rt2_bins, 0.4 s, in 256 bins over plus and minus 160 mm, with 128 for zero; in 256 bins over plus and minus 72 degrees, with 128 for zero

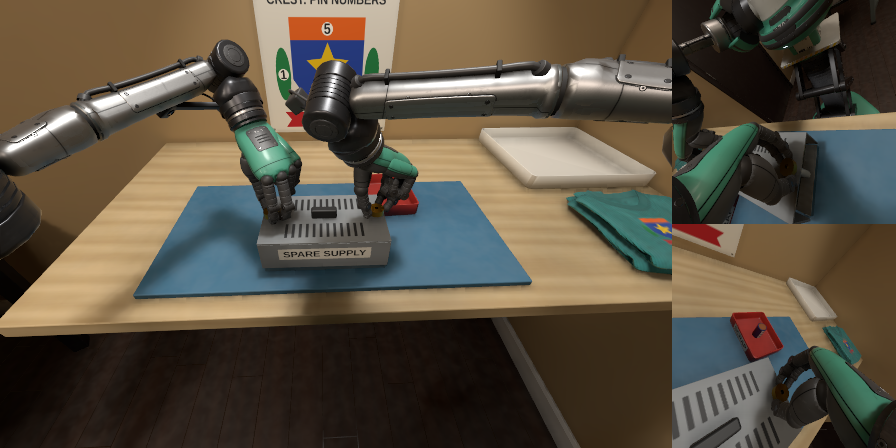R 535 -95 102, 0 -1 -100, 58 -82 1, 21, tips 14 27 124, 23 62 124, 6 64 125, -10 43 56, -22 42 51. L 533 83 100, 0 -1 -100, 80 61 0, 21, tips 14 -28 124, 24 -64 125, 6 -63 125, -10 -42 56, -22 -42 51. Base. Head -3 33. Camera 151 -5 392, 76 -4 -65, -5 -100 1

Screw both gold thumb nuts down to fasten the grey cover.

0 129 127 127 128 129 203 177 128 124 128 128 131 128 128 131 128 128 128 128 128 128 128 128 128 128 128 129 203 169 128 133 128 128 124 128 128 122 128 128 129 131 128 129 129 128 128 128 128 128
